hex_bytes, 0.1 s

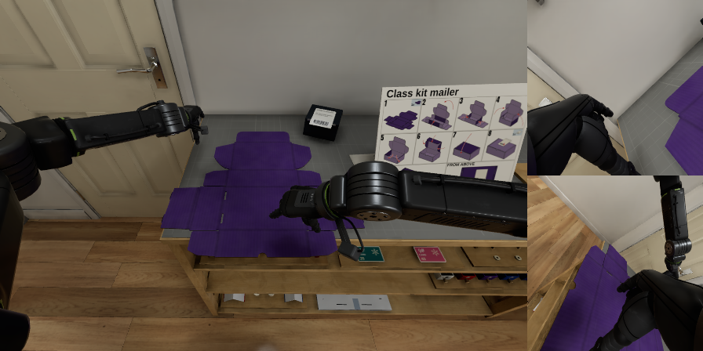R 63 417 264, 4 97 23, -94 -4 33, 60, tips 13 -11 103, 13 88 104, 5 36 62, -8 33 56, -18 32 50. L -203 423 617, 2 93 37, -7 37 -92, 60, tips 13 11 103, 13 -88 104, 5 -36 62, -8 -34 55, -18 -33 50. Base. Head 6 46. Camera 529, 0 72 69, 100 0 0

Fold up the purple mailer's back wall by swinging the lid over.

86189D8317D87C471E41680080080080080080080080080080080080080080080080179583F81E7F47E6418800800800800800800800800800800800800800800800800800800800800
